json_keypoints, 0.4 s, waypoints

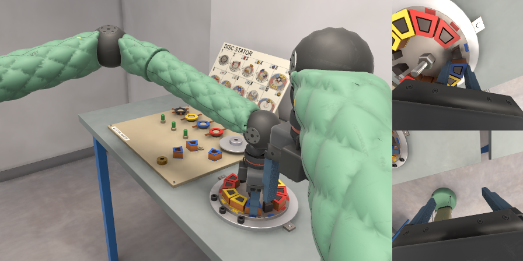R 586 -430 1124, 0 0 -100, 0 -100 0, 110. L 770 -169 892, 0 0 -100, -70 -71 0, 31. Camera 245 -657 1437, 52 73 -44, 82 -57 2
{"right": {"points": [586.7, -430.0, 1243.7, 586.4, -365.0, 1123.7, 586.4, -495.0, 1123.7]}, "left": {"points": [770.4, -169.0, 1012.3, 752.4, -187.2, 892.3, 788.6, -150.8, 892.3]}}

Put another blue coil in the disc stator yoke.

{"right": {"points": [586.5, -430.3, 1243.7, 586.2, -365.2, 1123.8, 586.3, -495.2, 1123.7]}, "left": {"points": [770.7, -169.1, 1017.1, 747.1, -192.8, 897.2, 793.8, -145.8, 897.0]}}
